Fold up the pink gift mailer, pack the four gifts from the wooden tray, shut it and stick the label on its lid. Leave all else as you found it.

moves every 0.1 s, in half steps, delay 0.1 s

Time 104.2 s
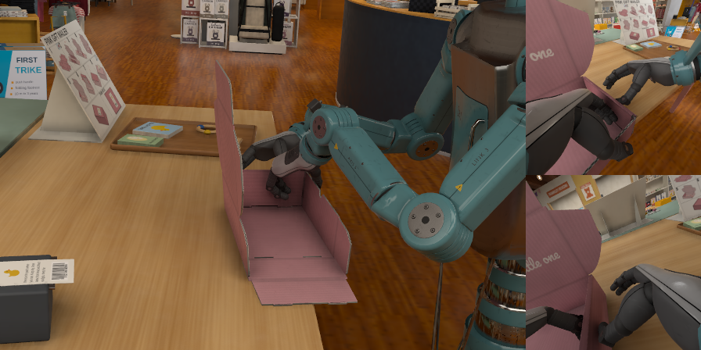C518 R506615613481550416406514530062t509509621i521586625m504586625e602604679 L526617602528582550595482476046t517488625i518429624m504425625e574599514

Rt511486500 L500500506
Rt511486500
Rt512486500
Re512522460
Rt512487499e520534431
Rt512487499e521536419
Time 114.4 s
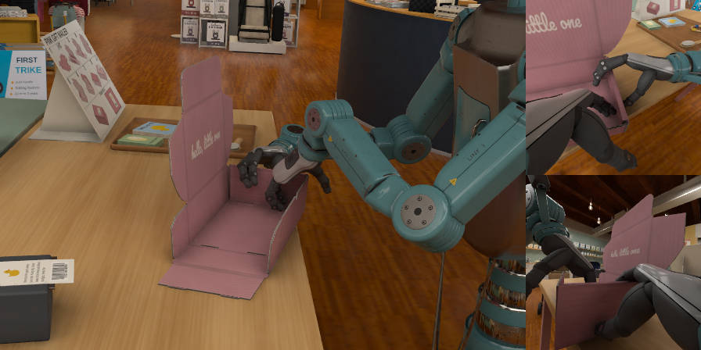C518 R510619607505556418424448460066t513507624i521586625m507589625e593605672 L528619601537580547592462492080t515503624i522412627m504402625e571598520

Rm494486500 Li505501500
Rt504502501 Li505500500
Rm494486501 Li504499500m496492501
Rt505503501 Li504497500
L503512505i504496500
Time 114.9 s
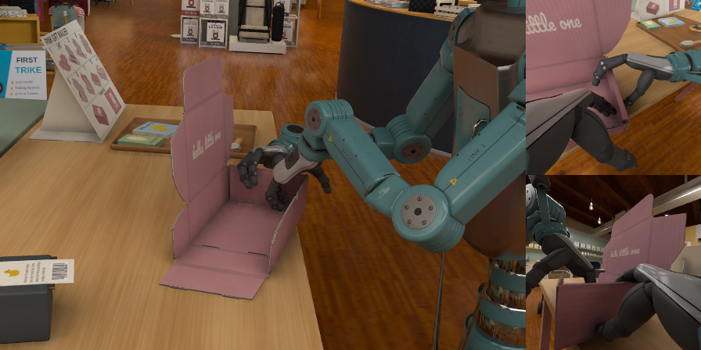C518 R510619607505557418425448460066t513506624i521586625m505587625e593605672 L528619601537580547592462492081t515503624i522411627m504402625e571598520

Rm495486500 L502510501i504495499m496493500
Rt506504501 L499508496i504495499m496494500
L497504489i503495499m496495500
Rt506505500m495487499 L495498482i502496499m496496500
L495492474i499497500m497498500
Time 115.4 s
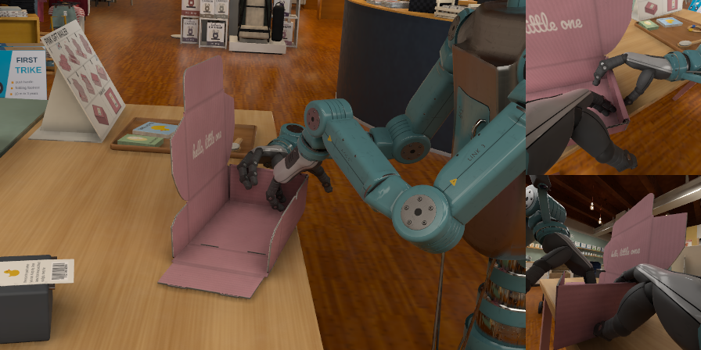C518 R510619607505557418425448459065t514506625i521586625m504586626e592605672 L529618600538580547592462490085t515503624i525405626m503399626e571598519

Rm496487499 L496486470i497500500m499500500e490486470
L496482472i496501500m503504499e482478462
L494488484m504506500e487482473
Rt500501500m496489500 Lm503505500
Rt499501500 L498502501m501503500
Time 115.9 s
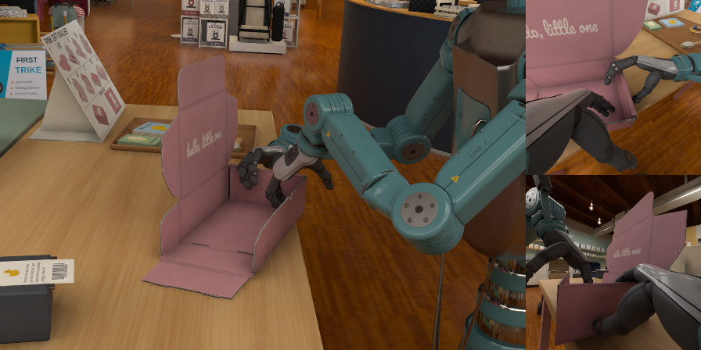C518 R509619607505557418425448460061t519509624i521586625m503585625e593605672 L528615593539579546591460490085t515503624i521404625m503401625e569594511

Rt499500500m497490500
Rt498500500
hold
Rm497489501 L496504501
Rt498499501 L493504502
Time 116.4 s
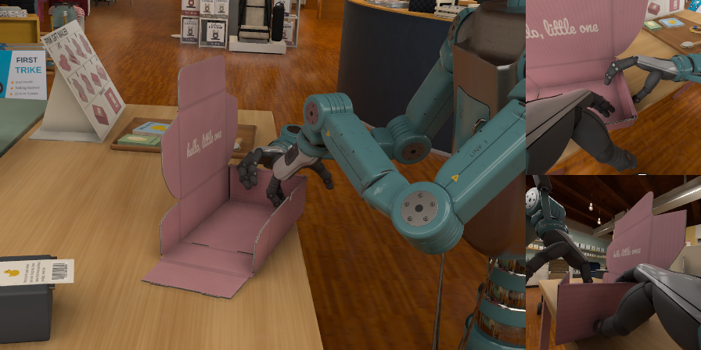C518 R510619607505556417424448460062t517509624i521586625m504586625e593605671 L529615593540579546591460490084t515503624i521404625m504404626e569594511

Rm497489501 L493504502
Rt498499500
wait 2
R506542502t501500500m496487500
R506546502t501500500
R506550502m496487499
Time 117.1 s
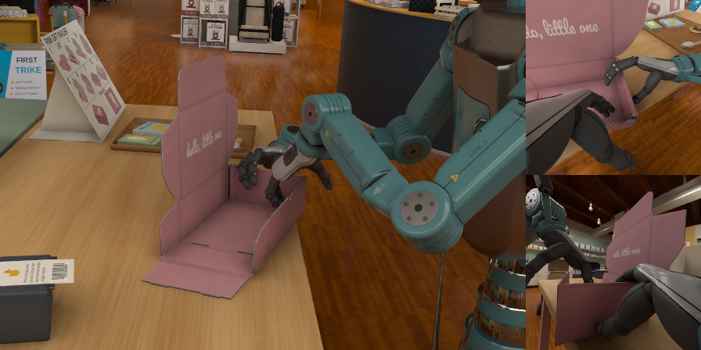C518 R509619607504556417424448460064t515508625i521586625m504588626e593605671 L528615594540579546591460490084t515503624i521404625m504404626e569594512

R504552501m496486499
R506552502
Rm496484500
hold
Rm495483500
R506548502 L495502496500502500500
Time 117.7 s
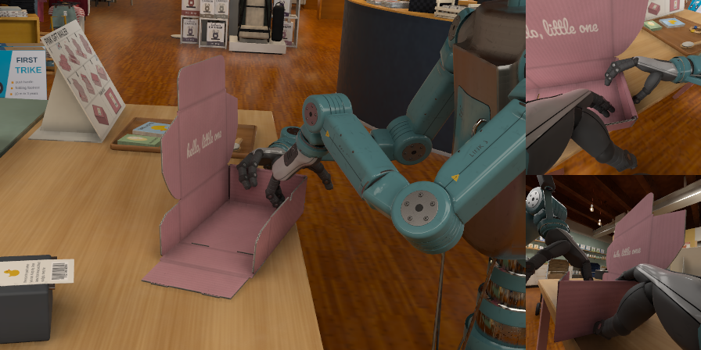C518 R509620607503556417426446460065t515508625i521586625m506589625e593605671 L528615593540579546591460490084t515503624i521404625m504404626e569594512

R504542501m495482500 L488502468499512504500
R504536501 L481502436500522508500
R504530499m495482500 L477502421501526511500
R504526501m495483500 L479502419501526511500
R502522501 L481502422501526513500
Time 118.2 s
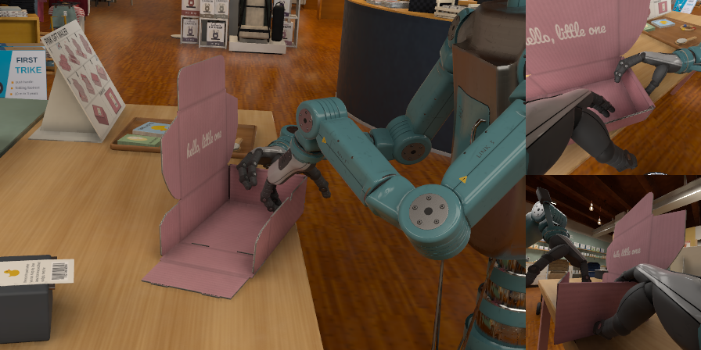C518 R509619607504557418425447460063t515508625i521586625m504585625e593605671 L526615582541581541591465478084t515503624i521404625m504404626e570593502

R502518501m496487500 L481502422501526513500
Rm497490500 L481502422502524509500
Rm497492500 L484504427500518506500
Rm497494500 L488506434499512504500
Rm497495499 L488506438499506502500
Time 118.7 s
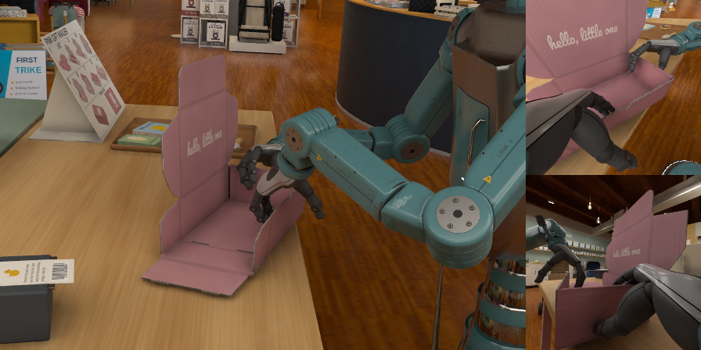C518 R509618607506556417423449460060t515507625i521586625m502580626e592605672 L521615560541585533587475458084t515503624i521404625m504404626e574588487

Rm498496499 L490506441
Rt500500499m498497499 L492506448
Rm498498500 L494504469
Rm498498500 L495504488
Rm499498500
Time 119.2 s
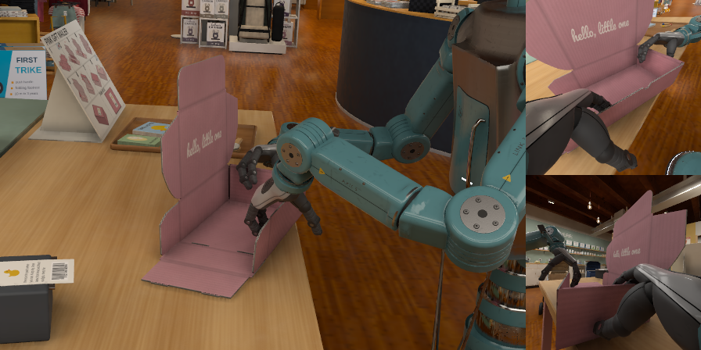C518 R510618606506556417423450460062t515507624i521586625m502583625e593605672 L520616546541586532586476456084t515503624i521404625m504404626e578585480

L498502501
Rt500500501m499497501
hold
Rm499496500
L499502502
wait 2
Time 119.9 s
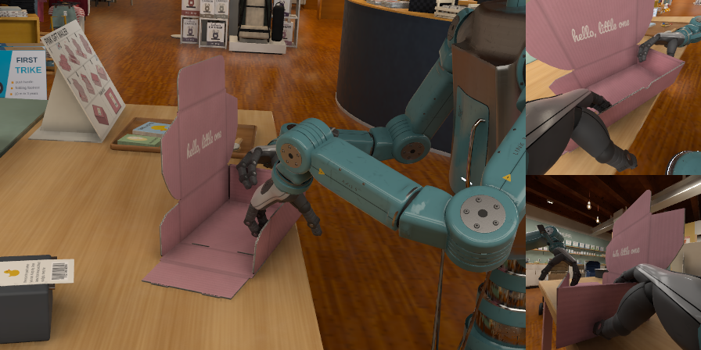C518 R510619607506556417423450460064t515507625i521586625m505587625e593605672 L520616546541586532586475456084t515503624i521404625m504404626e578585480

hold
R499516502498496491500 L508502502500496500500
R499514502498492491500 L520504504500492500500
R499512502498490491500 L528504504500490500500
R499512502500488492500 L532504505500488500500
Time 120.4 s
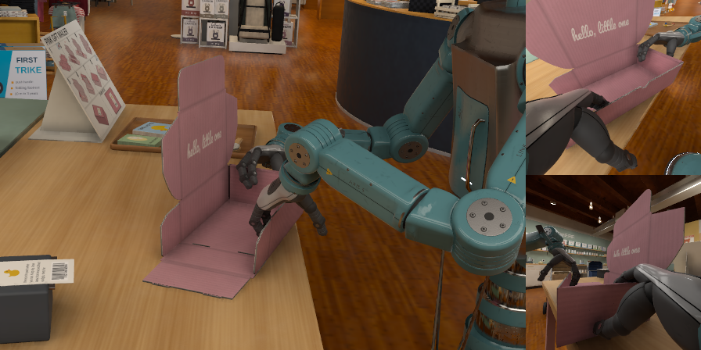C518 R510618607510556417424450458064t515507625i521586625m505586625e591605672 L522616547539586533588476459084t515503624i521403625m504403625e581586478

R500512500500486492500 L533504507500486500500
R500512500500484494500m497496501 L533502509501486498500
R500512500500484494500 L534502512501484498500
R500512500500484492500 L534502512500484500500
R500514500500482492500m498496500 L535502514500484500500
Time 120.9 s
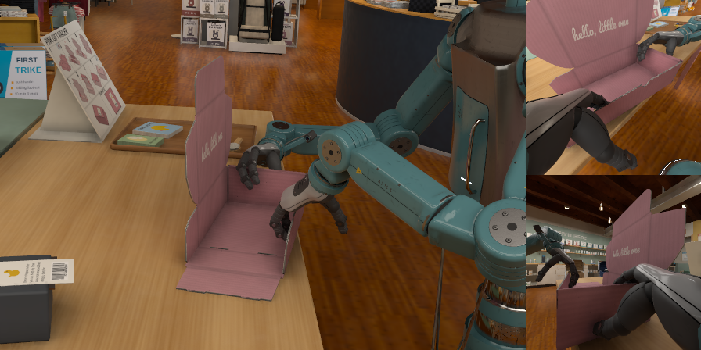C518 R510618608520556420430451448064t515507625i521586625m503586626e585602671 L532616549534586538593476472085t515503624i521403625m504403625e588588475

R500514500500482494500 L535502516501484498500i500502501
R500514500500482494500t500501499m498496499 L533502516501484498500
R500514500500482492500 L530502517500484500500m500502500
R500514500502484492500m499497500 L527502516498486499500
R501514498502486494500 L525502515499488498500
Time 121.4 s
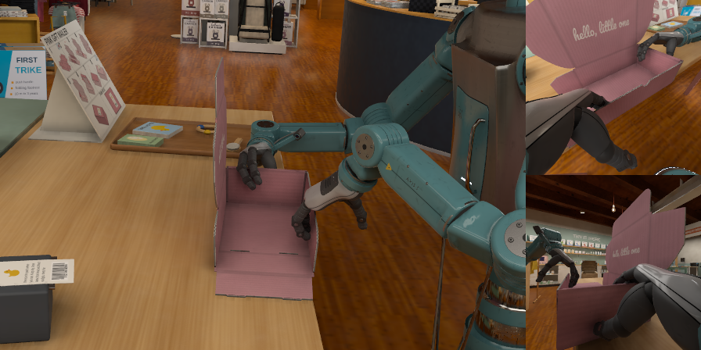C518 R510618608533555423439451438064t515507624i521586625m503585625e577599669 L540616554528586543596476486085t515503624i521403626m504403625e594591474

R501512498502488494500m499498500 L521502514501490498500i500502500
R501512498502490492500 L516502511500492500500
Rt500501501 L509502505500496500500i499502500
hold
L500502500
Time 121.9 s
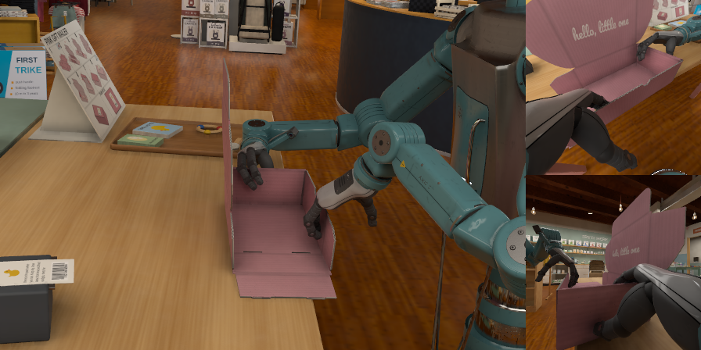C518 R510618609538556426443451434064t515507624i521586625m504586625e572596668 L544617557525586545597476493084t515503624i521404625m504404625e597593476

Rt501502500 Li500502500
Rt501499500i500503500m498501500
R502508499t501492500i500509501m498508501
R504502501t501487500i500511501m498512501
R503484503m498511500 Lm501501499
R501464504t500496500m499507500 Lm500500499
R499448504m501502500 Lm500499500
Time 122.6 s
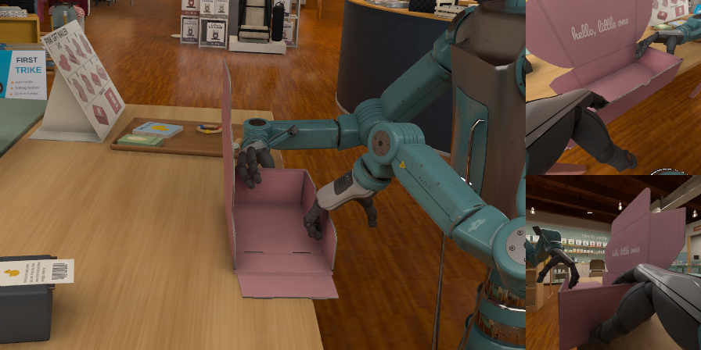C518 R510617609539556427443453433087t516495625i521597626m502598626e573596669 L544617557525586545597476493083t515503624i521405625m504405625e597593476

R499440504t499502500m502498500e498488522
R499436504498500499500e495486524
R499440502 Li500499500
R500462500
R500486500
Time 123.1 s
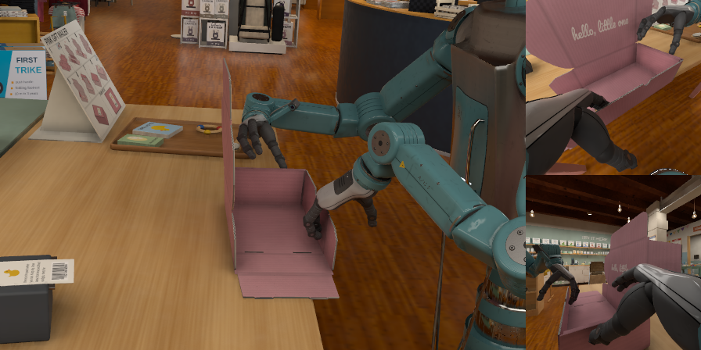C518 R510602610540555427442453433086t515497625i521597626m504598626e572593674 L544617557525586545597476493083t515503624i521405625m504404625e597593476

hold
hold
L500500500
hold
hold
R502500501
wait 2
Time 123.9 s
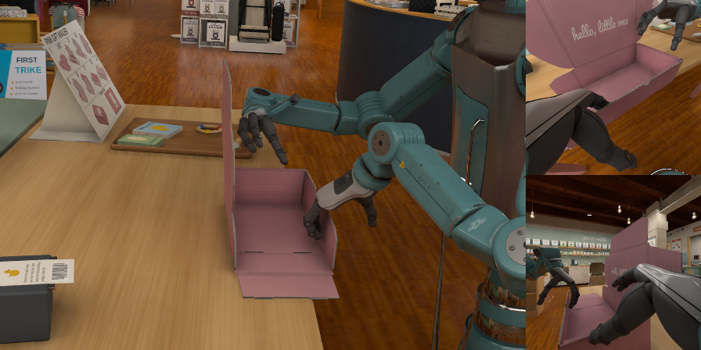C518 R510600610540555427442453433086t515497625i521597626m504598626e572593674 L544617557525586545597476493084t515503624i521404625m504404625e597593476

hold
R500500485513510499500 L494468498t500504501i500496500m500496500
R501500469524520496500 L488436499t500509499i500491499m500490500
R503498461528524496500 L485422500t500508499i500492499
R503500461528524496500 L483428493502500499500
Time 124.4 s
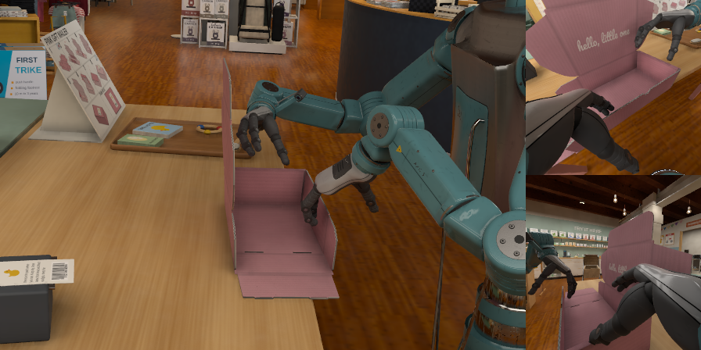C518 R510600606534563430435462434086t515497625i521597626m504598626e574593676 L543608557525586545597476493096t515509624i521397625m504397625e593592477

R501500461528524498500 L472450461515500500500
R501498461528524498500 L457472425525500501500
R503498459528524496500 L451482409530500502500
R503500461528524496500 L447482408532500503500
R500504463528524498500 L447484408532498503500
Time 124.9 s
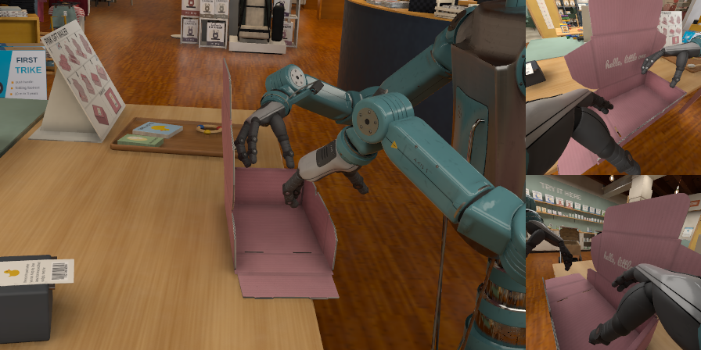C518 R511600596522579443420481442086t515497625i521597626m504598626e574591679 L533597542524576560597478488096t515512623i521394624m504394625e596584468

R499512460528524498500 L447488410532498503500
R500536465524522496500 L447506423534498506500
R499562473520518497500 L447528437533494507500
R500586485513510498500 L448552456533492509500
R500596494 L450570471532490513500
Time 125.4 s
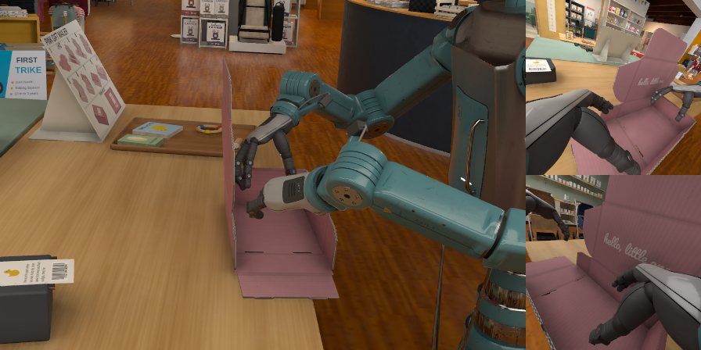C518 R510611587515589458410494456086t515497625i521597626m504598626e569591672 L518598521519555581598487486096t515512623i521394624m504394625e602585466

R500582500 L451580482530488513500
R500558500 L453580489528488512500
R500530500499500502500 L463564512518492509500
L474546534509496505500
L484524529
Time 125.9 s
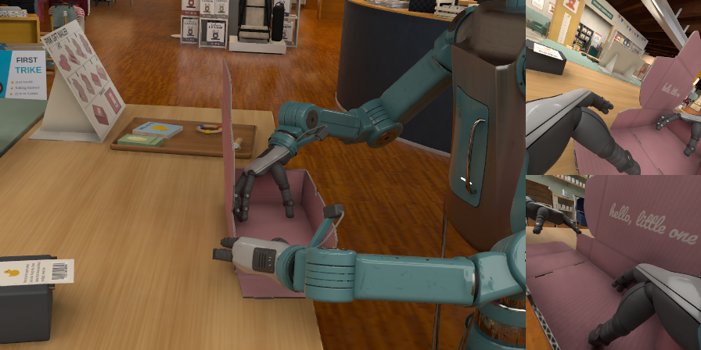C518 R510624587515590458410494456086t516496624i521597626m505596625e574596670 L506615521507535593600500493096t515512623i521394624m504394625e598597481

L495510511
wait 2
Rm498502500
Rt498501500
L501500498
Rm498502500
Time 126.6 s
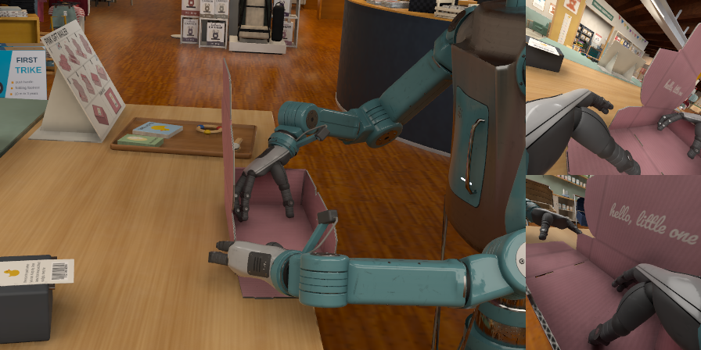C518 R510625587515590458410494456086t516496624i521597626m505597625e574596670 L505618523507535594600500493096t515512623i521394624m504394625e597599484

L499500498
Rt498501500
Rm498502500
hold
L496498513496500499500t500495501i500505501m500506500
L491494539489500501500t500490501i500511501m500512500
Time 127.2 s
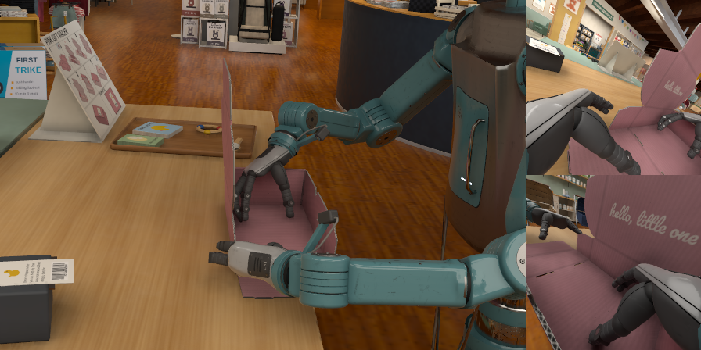C518 R510624587515590458410494456086t515496624i521597626m504597625e574596670 L505617523507535594600500493096t515512623i521394624m504394625e597599484

Rm499503501 L507492550489500501500t500492501m500512500
L538494540494500500500t500494500m500505500
L560498532t500499500i500499500
Rt498502500 L560498538t500490501i500506501m500503500
L548498551t500484501i500512501m500505500
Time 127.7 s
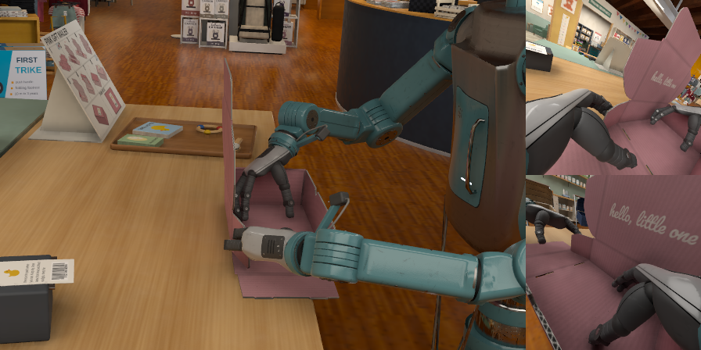C518 R510624587514590458410494456086t515496624i521597626m504597625e574596670 L512616533506541591600500493082t515502624i521404625m504405625e604600482

L532500563t500492501i500508501m500503500
Rm498503500 L516502567500496500500t500495500i500506500m500503500
L502502565500488500500t500509499i500496499m500498500
Rt497502501 L499500525500484500500i501494499m500498500
L506500456500484500500i501493499
